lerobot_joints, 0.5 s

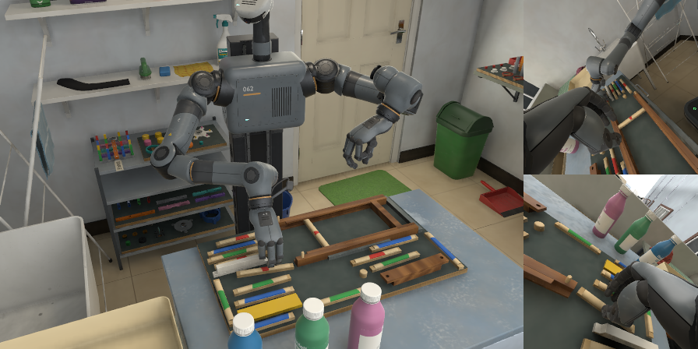R joints 46 39 -47 97 30 -78 56, 662 -121 945, 0 -1 -100, 100 -2 0, 15, tips 17 32 123, 25 63 124, 6 63 125, -13 40 66. L joints 54 62 -24 106 106 -87 -30, 545 158 1134, 1 -1 -100, -13 99 -1, 22, tips 17 -27 124, 25 -66 125, 6 -66 124, -13 -40 67. Torso joints 669. Base. Camera 1542 -331 1748, -84 18 -52, 22 97 -2
{"right_j1.pos": 45.8, "right_j2.pos": 39.1, "right_j3.pos": -47.1, "right_j4.pos": 97.1, "right_j5.pos": 29.6, "right_j6.pos": -77.6, "right_j7.pos": 56.1, "right_grip.pos": 15, "right_thumb_x.pos": 16.6, "right_thumb_y.pos": 31.6, "right_thumb_z.pos": 123.0, "right_index_x.pos": 24.9, "right_index_y.pos": 62.7, "right_index_z.pos": 124.3, "right_middle_x.pos": 5.6, "right_middle_y.pos": 62.8, "right_middle_z.pos": 124.6, "right_ring_x.pos": -13.1, "right_ring_y.pos": 40.4, "right_ring_z.pos": 66.3, "left_j1.pos": 54.1, "left_j2.pos": 62.0, "left_j3.pos": -24.2, "left_j4.pos": 106.2, "left_j5.pos": 106.1, "left_j6.pos": -86.9, "left_j7.pos": -29.5, "left_grip.pos": 23, "left_thumb_x.pos": 17.0, "left_thumb_y.pos": -27.3, "left_thumb_z.pos": 123.5, "left_index_x.pos": 25.2, "left_index_y.pos": -65.8, "left_index_z.pos": 124.6, "left_middle_x.pos": 5.6, "left_middle_y.pos": -66.2, "left_middle_z.pos": 124.4, "left_ring_x.pos": -13.1, "left_ring_y.pos": -40.4, "left_ring_z.pos": 66.6, "t1.pos": 668.9, "forward.pos": 0.0, "left.pos": 0.0, "turn_left.pos": 0.0}

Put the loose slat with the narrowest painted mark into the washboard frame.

{"right_j1.pos": 43.7, "right_j2.pos": 37.8, "right_j3.pos": -48.6, "right_j4.pos": 94.2, "right_j5.pos": 27.5, "right_j6.pos": -73.3, "right_j7.pos": 56.0, "right_grip.pos": 23, "right_thumb_x.pos": 16.6, "right_thumb_y.pos": 27.7, "right_thumb_z.pos": 124.0, "right_index_x.pos": 24.9, "right_index_y.pos": 66.6, "right_index_z.pos": 125.2, "right_middle_x.pos": 5.6, "right_middle_y.pos": 65.7, "right_middle_z.pos": 124.6, "right_ring_x.pos": -13.2, "right_ring_y.pos": 40.4, "right_ring_z.pos": 66.4, "left_j1.pos": 54.2, "left_j2.pos": 61.9, "left_j3.pos": -24.3, "left_j4.pos": 105.9, "left_j5.pos": 106.1, "left_j6.pos": -87.0, "left_j7.pos": -29.6, "left_grip.pos": 23, "left_thumb_x.pos": 17.1, "left_thumb_y.pos": -27.0, "left_thumb_z.pos": 123.8, "left_index_x.pos": 25.0, "left_index_y.pos": -65.7, "left_index_z.pos": 124.7, "left_middle_x.pos": 5.6, "left_middle_y.pos": -66.4, "left_middle_z.pos": 124.5, "left_ring_x.pos": -13.0, "left_ring_y.pos": -40.4, "left_ring_z.pos": 65.9, "t1.pos": 668.9, "forward.pos": 0.0, "left.pos": 0.0, "turn_left.pos": 0.0}
